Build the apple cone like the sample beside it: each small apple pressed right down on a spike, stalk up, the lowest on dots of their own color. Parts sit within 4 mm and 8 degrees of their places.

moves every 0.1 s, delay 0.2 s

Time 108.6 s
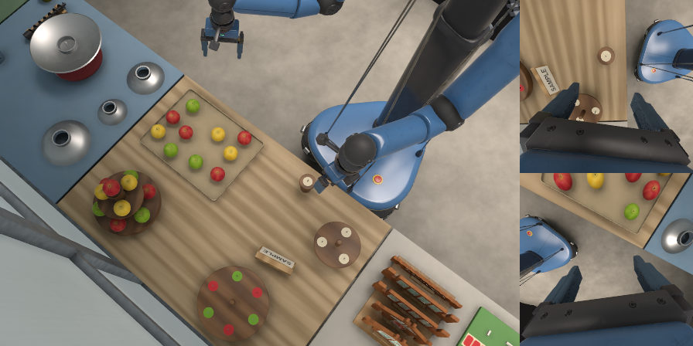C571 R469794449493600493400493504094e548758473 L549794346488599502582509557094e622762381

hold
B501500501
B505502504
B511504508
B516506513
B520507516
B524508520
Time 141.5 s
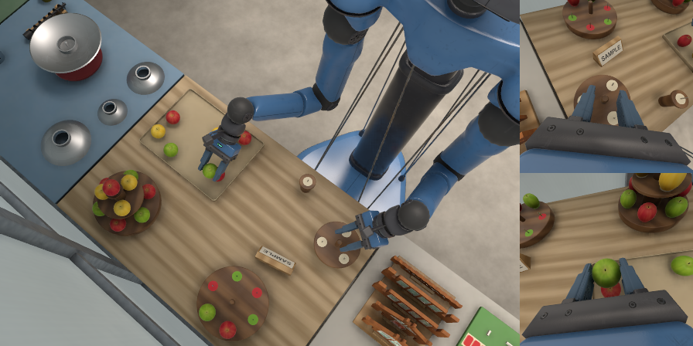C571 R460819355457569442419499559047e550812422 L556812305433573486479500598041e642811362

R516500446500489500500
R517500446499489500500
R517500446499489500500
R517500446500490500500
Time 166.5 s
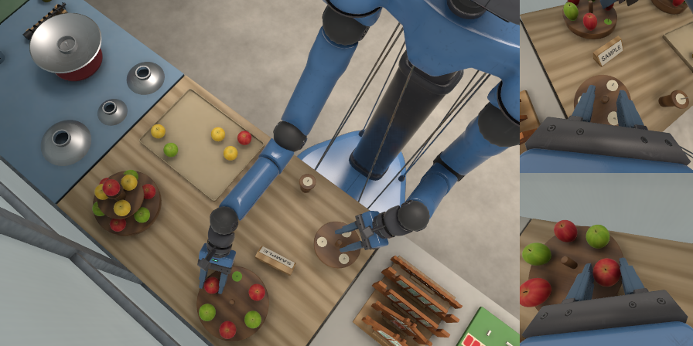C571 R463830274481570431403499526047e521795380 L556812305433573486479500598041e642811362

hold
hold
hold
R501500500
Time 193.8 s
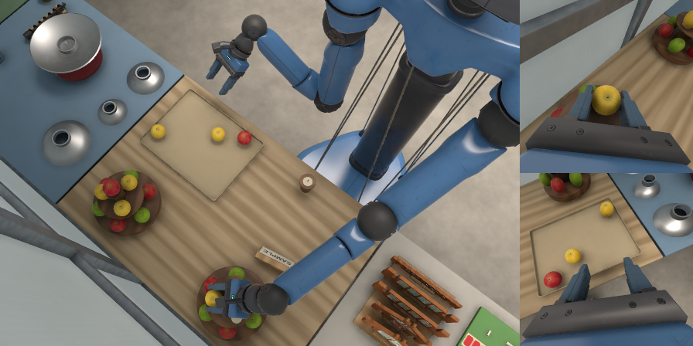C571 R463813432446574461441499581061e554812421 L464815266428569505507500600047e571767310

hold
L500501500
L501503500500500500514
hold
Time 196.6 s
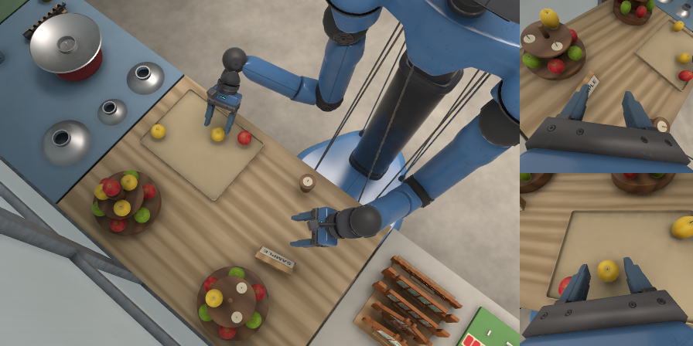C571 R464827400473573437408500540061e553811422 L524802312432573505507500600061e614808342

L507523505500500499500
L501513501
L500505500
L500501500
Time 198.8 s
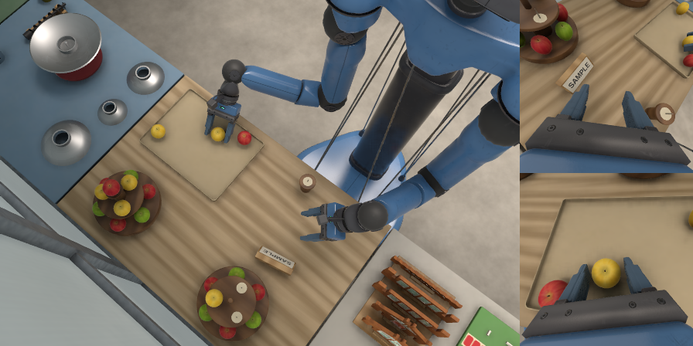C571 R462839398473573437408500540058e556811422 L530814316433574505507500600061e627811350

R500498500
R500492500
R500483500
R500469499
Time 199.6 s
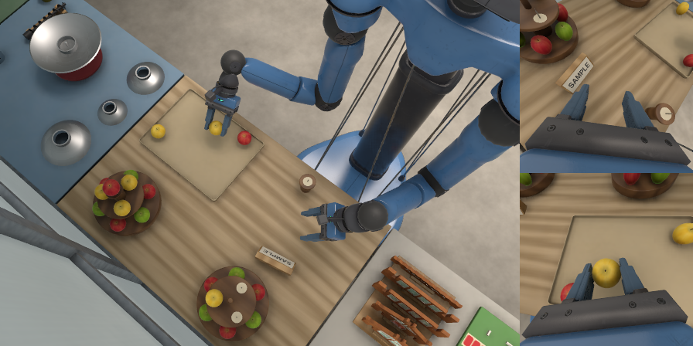C571 R462823397472573438409500541047e552812423 L530814316433574505507500600061e627811350

R498459468500493500500
R497467460499492500500
R497475454499490500500
R497483450500489500500
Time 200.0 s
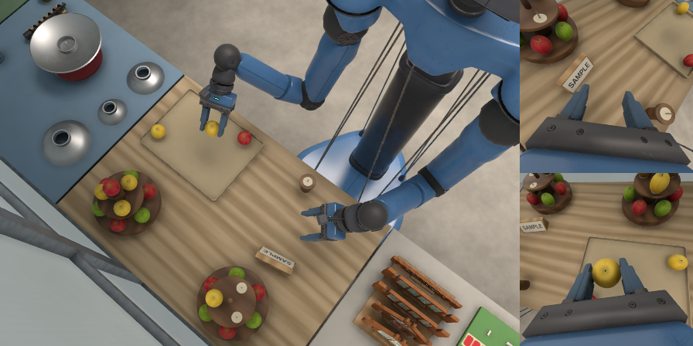C571 R461803385477574436406499534047e539811423 L530814316433574505507500600061e627811350

R497490448500490500500
R497496447499491500500
R496499447499492500500
R496500447499492500500
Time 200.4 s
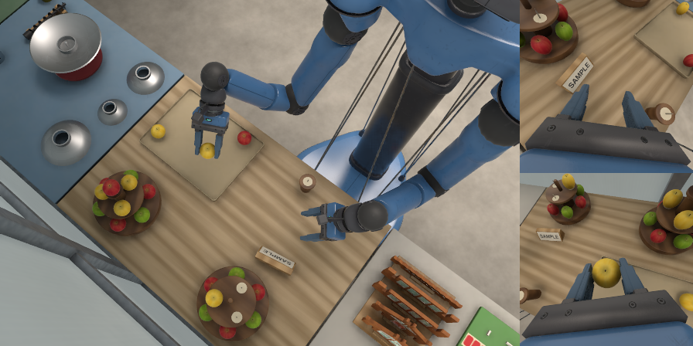C571 R460797363487574434402500519047e526808417 L530814316433574505507500600061e627811350

R496500447499493500500
R496500447500493501500
R497500447500494501500
R499500447499494500500
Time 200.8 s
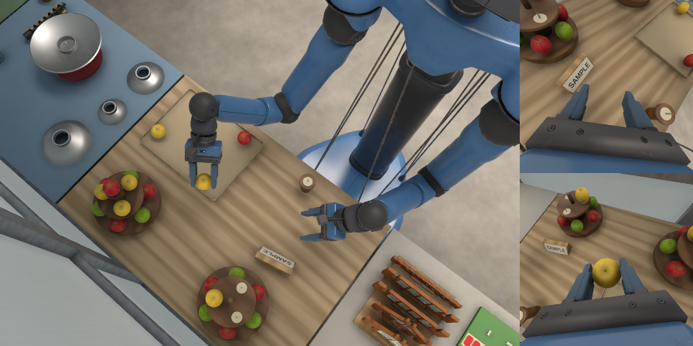C571 R459797339496573432400501507047e519804408 L530814316433574505507500600061e627811350

R501501447499494500500
R503501448500495501500
R505500448500495501500
R509500448500495500500
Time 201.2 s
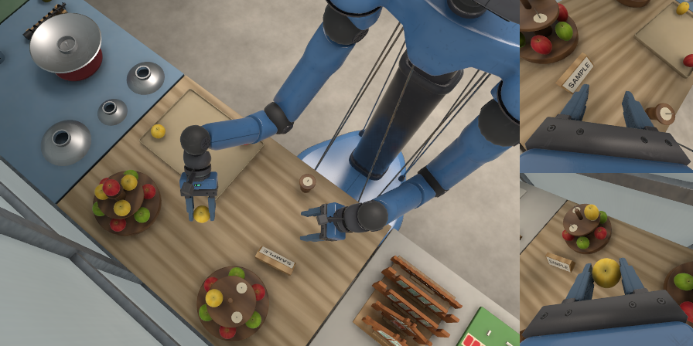C571 R459797315502573432400500498047e513799396 L530814316433574505507500600061e627811350

R512501448499495500500
R514501449499495501500
R517501450500495501500
R520501452500495500500
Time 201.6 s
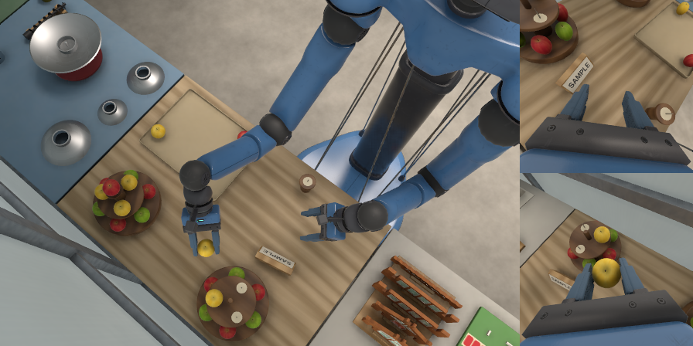C571 R464797292507573432401500489047e510792383 L530814316433574505507500600061e627811350

R522501453500495500500
R523503453499495500500
R523506454499495500500
R522512457500496501500
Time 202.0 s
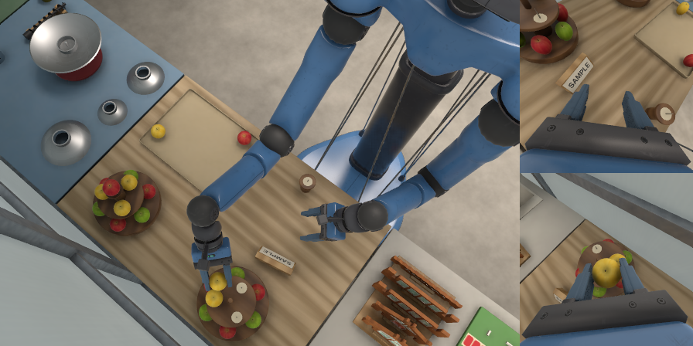C571 R473797271513573433402500481047e511783371 L530814316433574505507500600061e627811350

R519517462500497501500
R512519476
R504517490
R500512498
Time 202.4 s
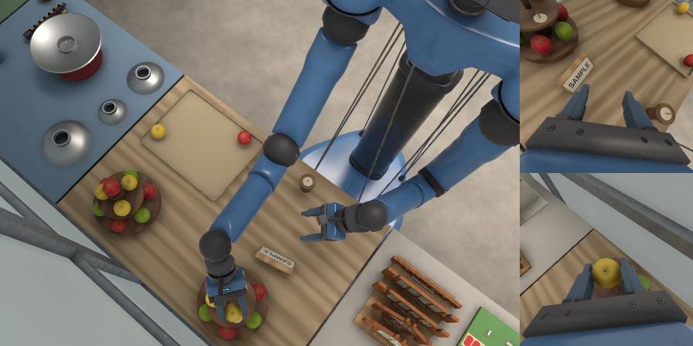C571 R483802253517573434403500475047e513774360 L530814316433574505507500600061e627811350

R499504501
hold
hold
R500510500
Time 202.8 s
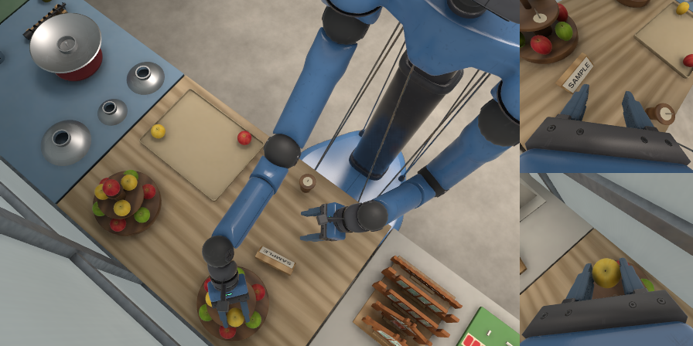C571 R483806251516573434403500476047e514773359 L530814316433574505507500600061e627811350

R500519500
R500521501
R499519501
R500518500
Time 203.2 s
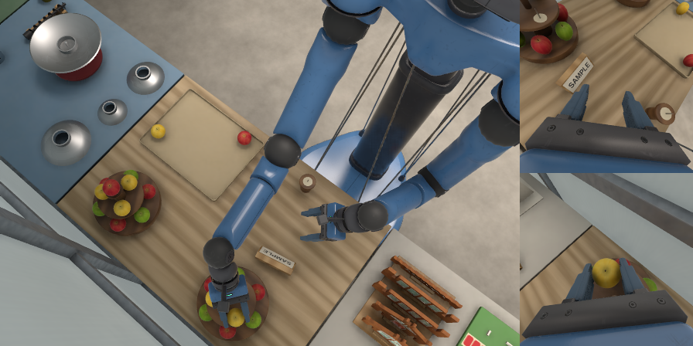C571 R483811251516573434403500476047e514774359 L530814316433574505507500600061e627811350

R500517499
R500517500
R500520502
R500516502
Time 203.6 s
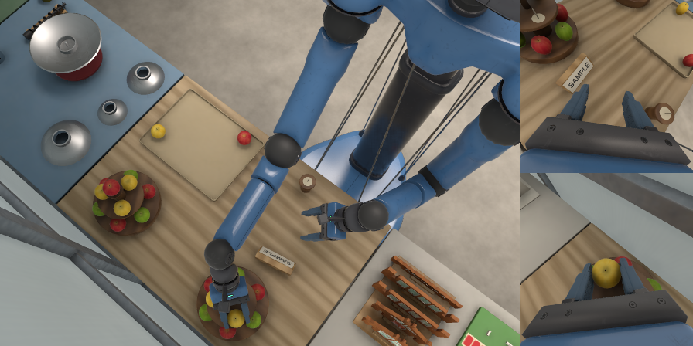C571 R483816251516572432403499476047e514774359 L531813317433574505507500600061e627811350

R499511503
R500504503
R500498503
R500496502
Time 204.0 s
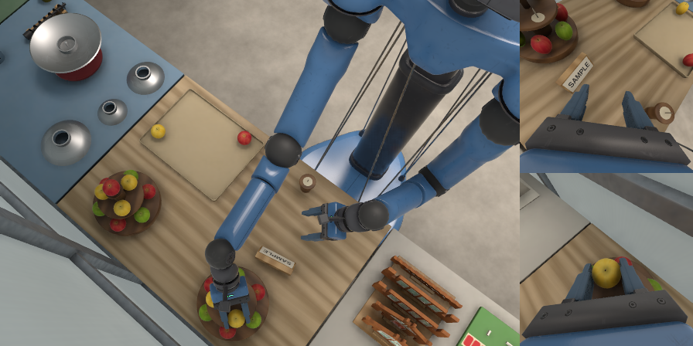C571 R483816251516572432403499476047e514774359 L530814317433574505507500600061e628811351

hold
hold
hold
hold
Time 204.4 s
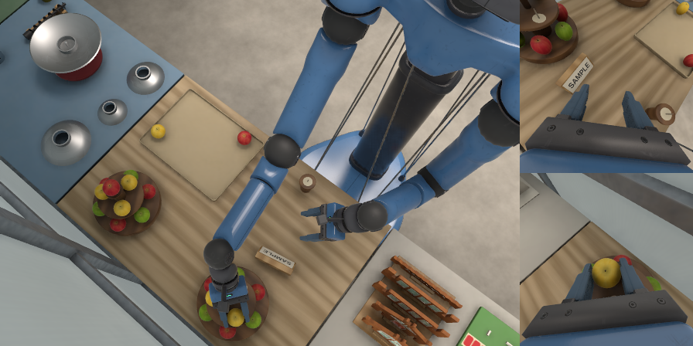C571 R483816251516573434403500476047e514774359 L530814316433574505507500600061e627811350

hold
R500495500
R500493500
R500494500
hold
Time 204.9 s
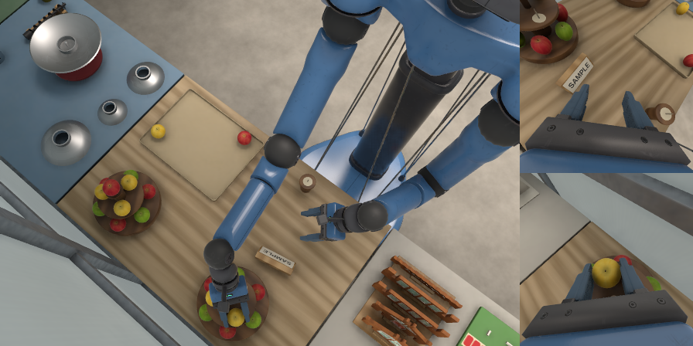C571 R483815251516573434403500476047e514774359 L530814316433574505507500600061e627811350

hold
hold
R501504500
R501508500499500500514
R501507500
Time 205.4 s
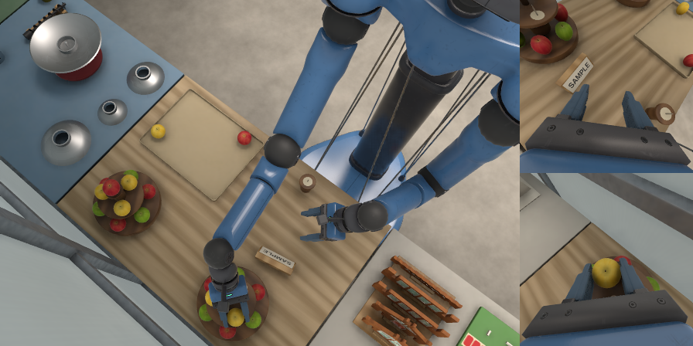C571 R483814251516574434403500476047e514774359 L530814316433574505507500600061e627811350

R500502500500500500500
hold
hold
hold
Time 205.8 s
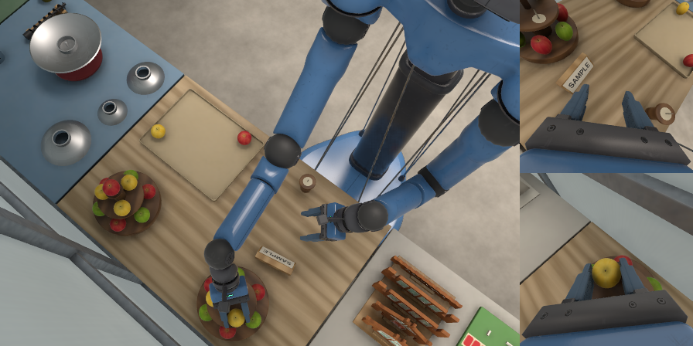C571 R483816251516573434403500476047e514774359 L530814316433574505507500600061e627811350

R500498501
R500492501
R498484504
R493475515500502500500
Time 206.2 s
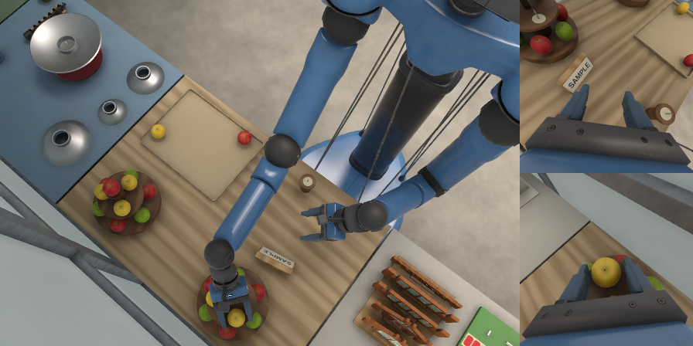C571 R483816251516573434403500476061e514774359 L530814316433574505507500600061e627811350

R487471528500505500500
R482478540500507500500
R480488547499508500500
R478496549499509500500
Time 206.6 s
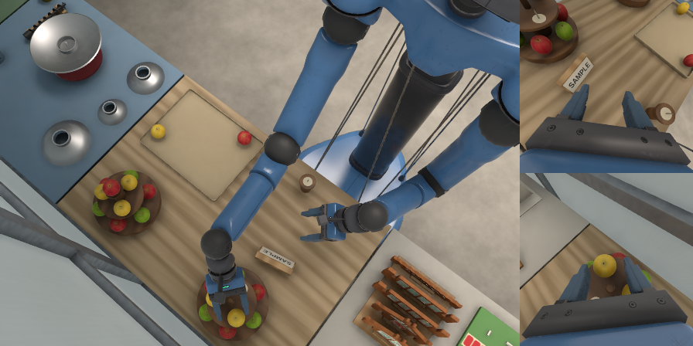C571 R480807258514573433402500480061e514779364 L530814316433574505507500600061e627811350

R477499549500509500500
R477500550500508500500
R477501550500508500500
R477501550500508500500
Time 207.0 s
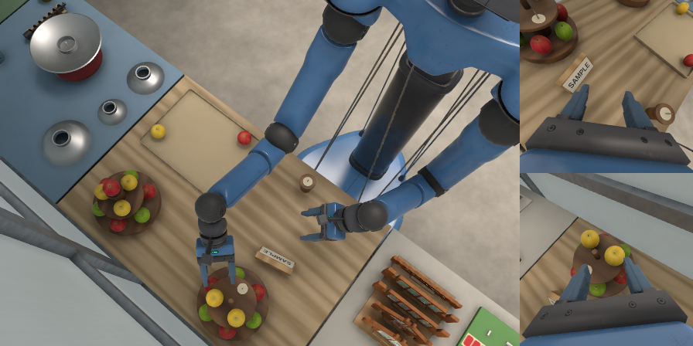C571 R470803279504572431400499493061e514790377 L530814316433574505507500600061e627811350

R477500550500508500500
R478500550500509500500
R478501550500509500500
R477501550500508500500
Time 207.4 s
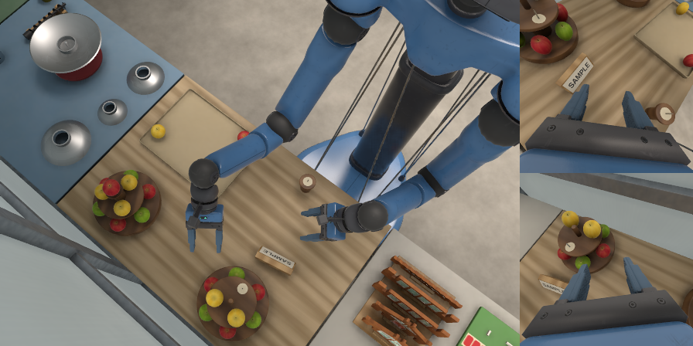C571 R460803301496572431400499505061e515797389 L530814316433574505507500600061e627811350

R477500550500508500500
R477500550500509500500
R477500550499509500500
R478500549499508500500
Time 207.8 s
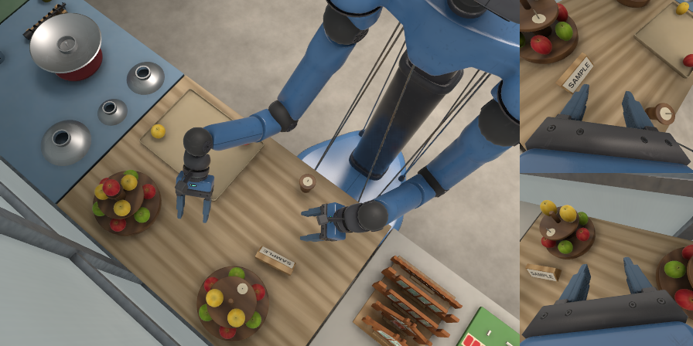C571 R450803323487572431402499518061e516801400 L530814316433574505507500600061e627811350

R478500550500508500500
R477500550500508500500
R477500550500509500500
R477500550500509500500
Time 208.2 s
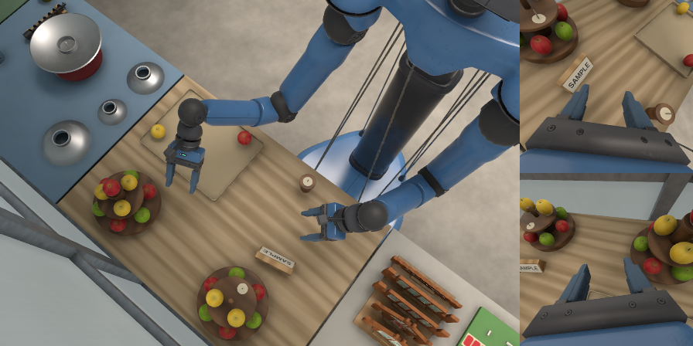C571 R440803345478571433405499531061e516804409 L530814316433574505507500600061e627811350

R478500550500508500500
R478500550500508500500
R477500550500509500500
R477501549500509501500
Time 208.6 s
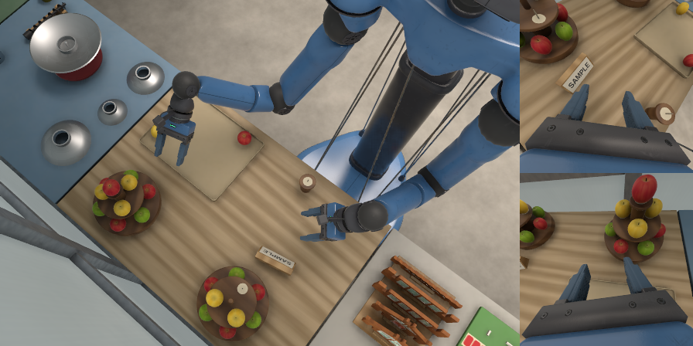C571 R430803367470570436409500542061e515804416 L530814316433574505507500600061e627811350

R478505549500509501500
R480515546500508500500
R482526540500508500500
R486537529500509500500
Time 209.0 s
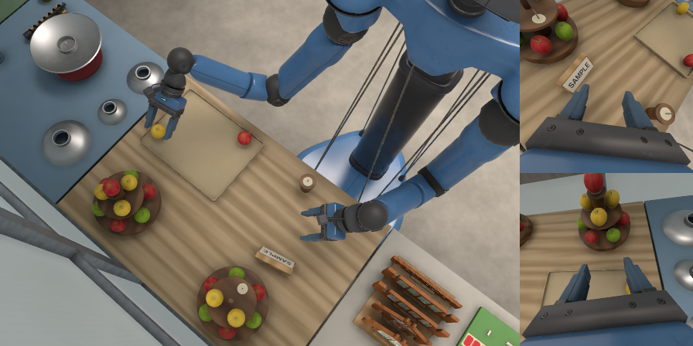C571 R420804389461570440416499554061e512803423 L530814316433574505507500600061e627811350

R491542518500508500500
R496534509500506500500
R499522503500504501500
R500511500
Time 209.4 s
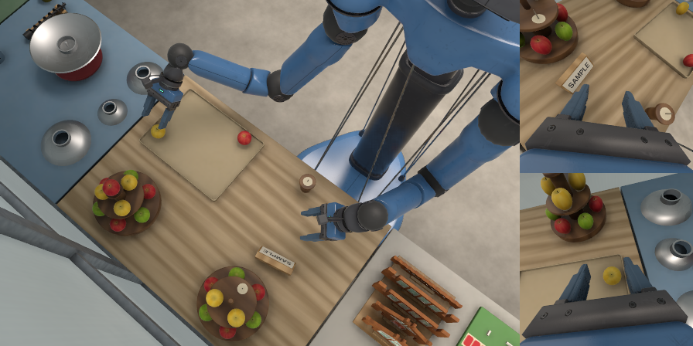C571 R414819402454570445423500564061e516804427 L530814317433574505507500600061e627811350

hold
hold
hold
hold
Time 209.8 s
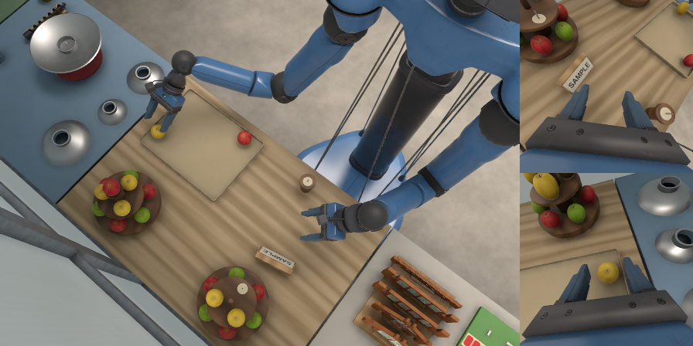C571 R413825403452569446425500566061e518805426 L530814316433574505507500600061e627811350

hold
R501499499
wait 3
R499504500
R499511499
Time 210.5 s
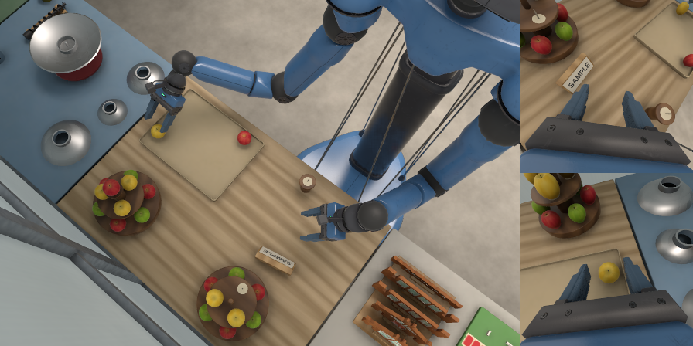C571 R414825403452569446425500566061e519805426 L530814316433574505507500600061e627811350

R498519497
R496523496
R497521497
R498514498
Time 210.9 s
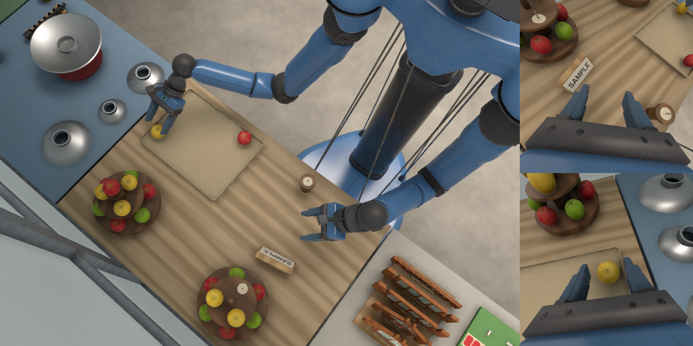C571 R413830402452569446425500566061e519806426 L530814316433574505507500600061e627811350

R500507499
hold
hold
R500499500500500500480
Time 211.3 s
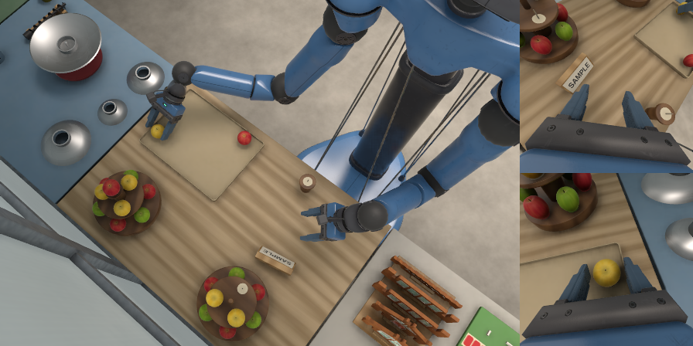C571 R412836401452569446425500566061e519806426 L530814316433574505507500600061e627811350

hold
hold
R500500500
hold
hold
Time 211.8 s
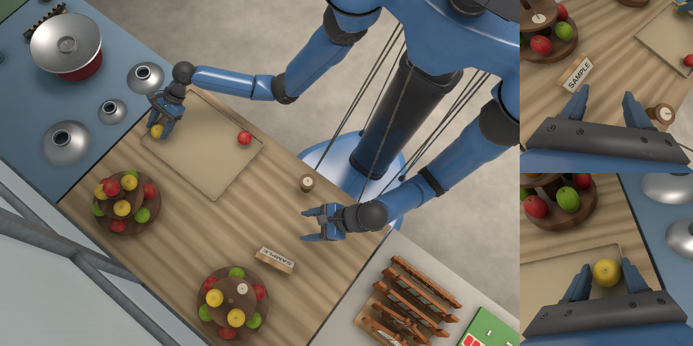C571 R412836401452569446425500566048e519806426 L530814316433574505507500600061e627811350

R500499500
R500492500
R501481499
R503466495500498500500
R506455490500496500500
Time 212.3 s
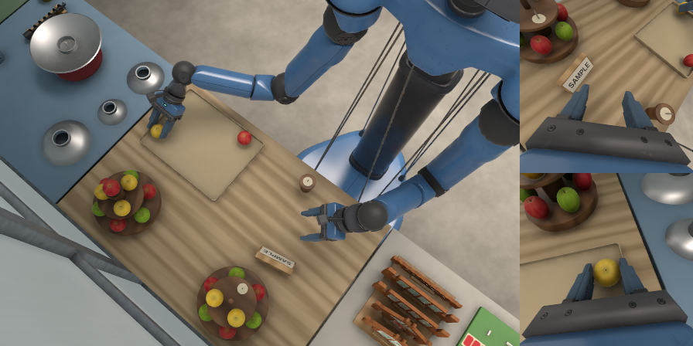C571 R412835401452569446425500566047e519806426 L530814316433574505507500600061e627811350

R510452481500494500500
R515455473500493499500
R520463464500493499500
R524472458500493500500
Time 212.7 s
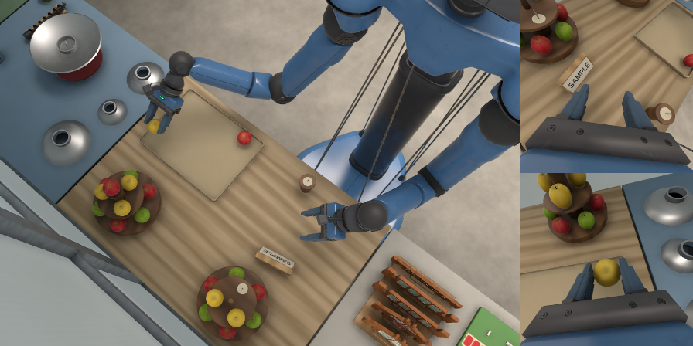C571 R415818396455569444422499562047e516805425 L530814316433574505507500600061e627811350

R526482454499493500500
R527490452499493500500
R528495451500493500500
R528498450500493500500
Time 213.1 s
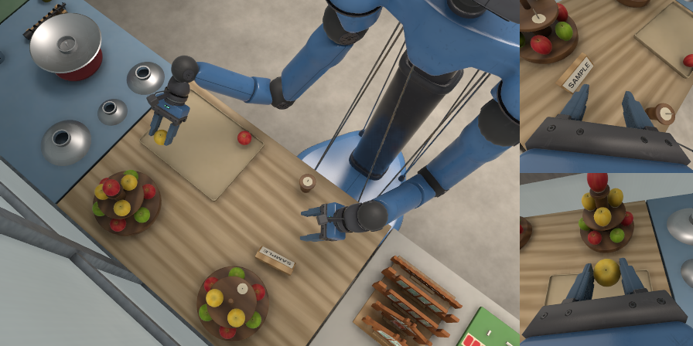C571 R425805379461570440416500554047e516805420 L530814316433574505507500600061e627811350

R527500451499493500500
R528500451499493500500
R528500451500493500500
R528499451500493500500
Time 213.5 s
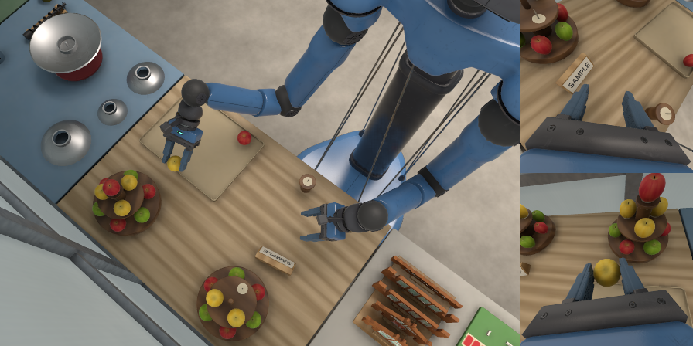C571 R437804357467570436411500545047e521806414 L530814316433574505507500600061e627811350

R528499451500494500500
R528500451499494500500
R528500451499493500500
R528499452500493500500
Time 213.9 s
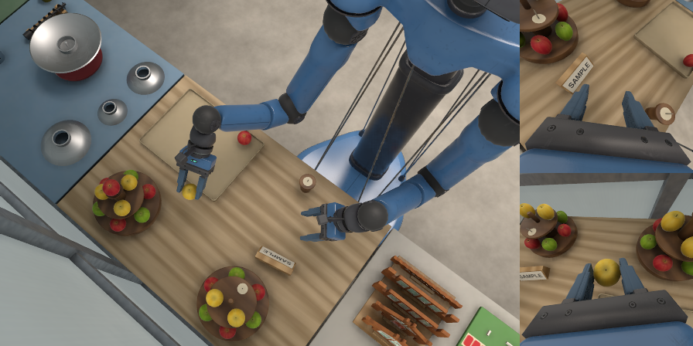C571 R449804335474570433407499536047e523806407 L530814316433574505507500600061e627811350

R528498452500493500500
R528499451500493500500
R528500451499493499500
R528500452499493500500
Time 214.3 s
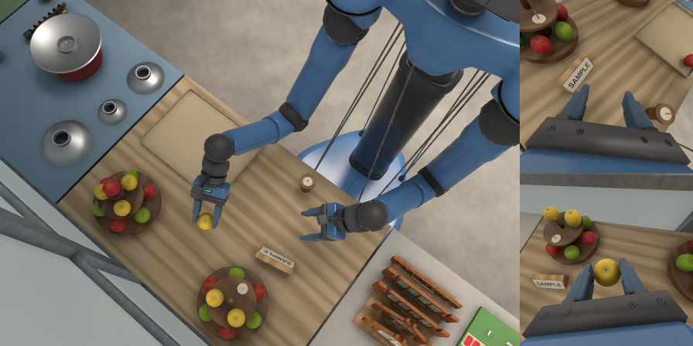C571 R462804314481570431404499526047e524804399 L530814316433574505507500600061e627811350

R528499452500493500500
R528499452500494500500
R527499453500494500500
R525499456500494500500
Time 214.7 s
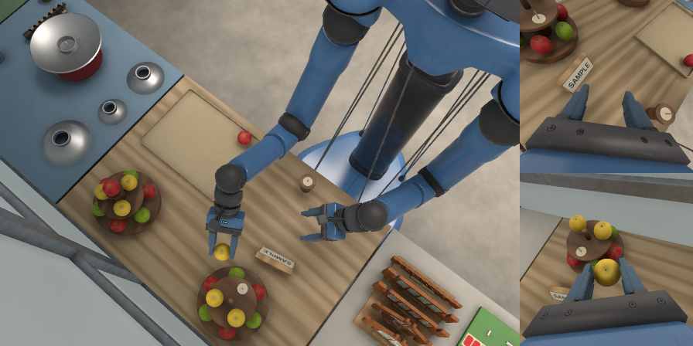C571 R474804292488570429401500516047e524801389 L530814316433574505507500600061e627811350

R518499467499495500500
R511500480499497500500
R505499492
hold
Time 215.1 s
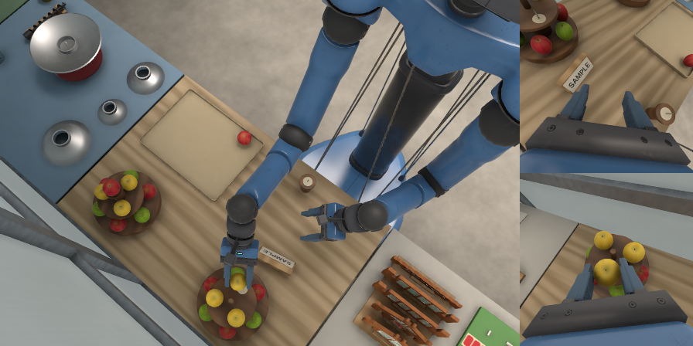C571 R485804273494570428400500508047e525796378 L530814316433574505507500600061e627811350

R500499501
hold
hold
hold
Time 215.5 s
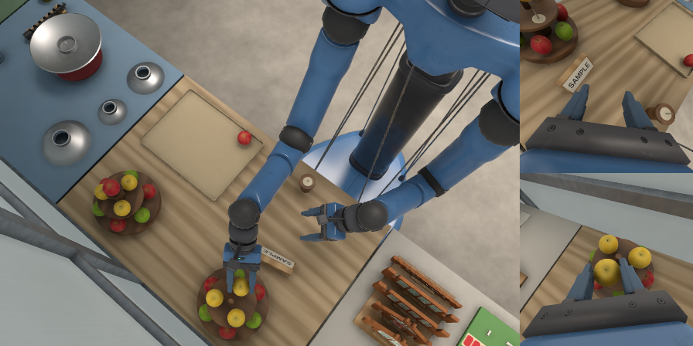C571 R486804271495569428400500507047e525795377 L530814316433574505507500600061e627811350

R500509500
R500518500
R501520501
R500519501
R500518499
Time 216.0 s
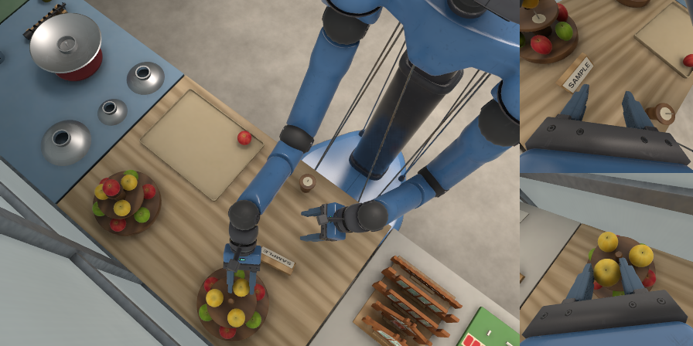C571 R486808271495569428400500507047e526796378 L530814316433574505507500600061e627811350

R500518499
R500518499
R500521499
R499517499
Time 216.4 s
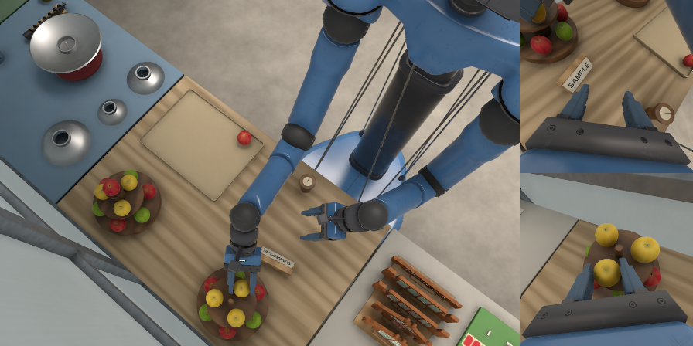C571 R486814271495568427400499507047e527797380 L530813317433574505507500600061e627811350

R498511499
R497503499504498499500
R498497500503496499500
R498496500
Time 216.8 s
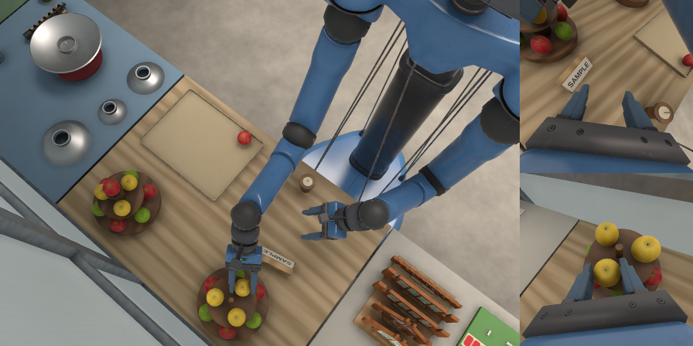C571 R487814271495568426400500506047e527797381 L531813317433574505507500600061e628811351

R499496500500499501500
hold
hold
hold
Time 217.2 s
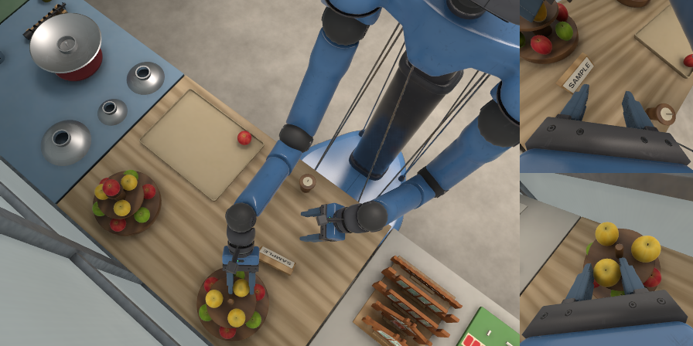C571 R486814271499570429400501503047e525796379 L530814316433574505507500600061e627811350

hold
R500500501
R500502501499500501514
R500502501
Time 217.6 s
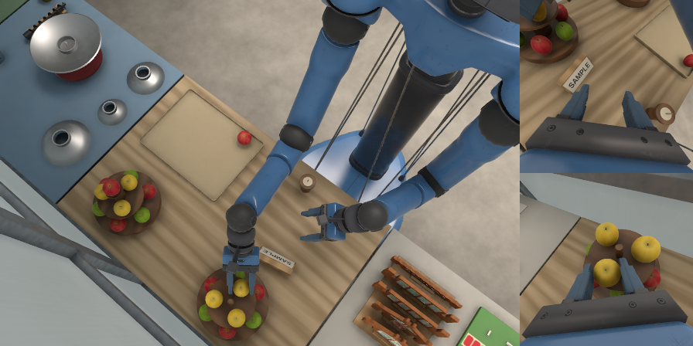C571 R486813271499570428400501502047e525796379 L530814316433574505507500600061e627811350

hold
hold
hold
hold
